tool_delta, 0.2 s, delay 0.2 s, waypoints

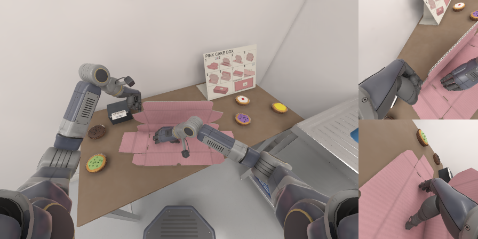R -64 616 360, -2 95 31, -100 -2 -1, 96, tips 15 -12 123, 21 107 124, 4 106 125, -13 107 122, -28 104 102. L -188 448 428, 16 95 -27, -31 -21 -93, 0, tips 21 -44 80, 17 -47 124, 6 -44 75, -10 -40 66, -22 -39 60. Base. Head 0 50. Camera 630, 0 77 64, 100 0 0

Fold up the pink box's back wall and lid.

R502497514502499500493t504514503i501484504m500500500r500500500 L497495503501497533500t501500501i499499500m500500500r500500501l500500500 B500500500 E501500
